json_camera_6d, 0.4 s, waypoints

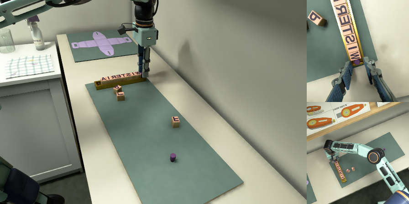R -41 -131 880, -5 80 60, -40 -57 72, 32. Base. Camera 476, 5 -80 -60
{"arm": {"position": [-0.041, -0.131, 0.880], "rotation": [-0.914, 0.210, -0.347, -0.403, -0.568, 0.717], "gripper": 0.032}, "base": [0.000, 0.000, 0.000]}

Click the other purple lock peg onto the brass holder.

{"arm": {"position": [-0.040, -0.142, 0.869], "rotation": [-0.914, 0.212, -0.346, -0.404, -0.562, 0.722], "gripper": 0.032}, "base": [0.000, 0.000, 0.000]}
